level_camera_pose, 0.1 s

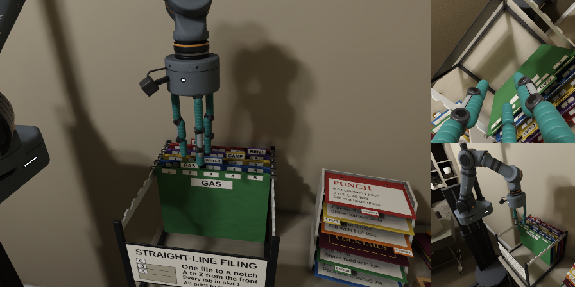R -44 304 528, 0 100 -1, -96 0 26, 44. Camera 674, -1 47 88, 100 2 0
R489576382500600499404500526044

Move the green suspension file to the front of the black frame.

R487582395500600500401500487028
